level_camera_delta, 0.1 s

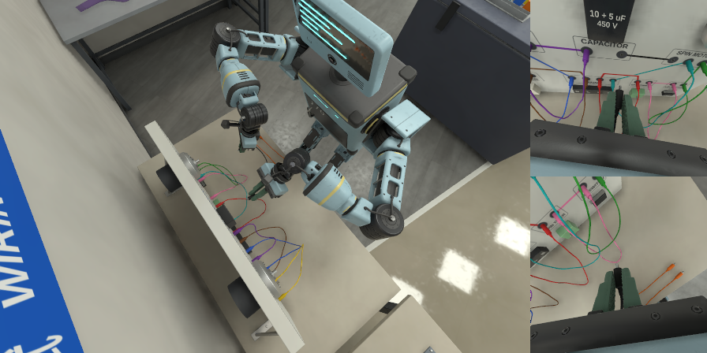R -101 856 470, -28 96 -5, -18 0 98, 12. L -47 811 255, -67 67 -33, -44 0 90, 11. Base. Camera 1133, -1 93 37, 100 1 0

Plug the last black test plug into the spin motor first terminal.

R474499484494483520488 L487514498500493500489 B500500500
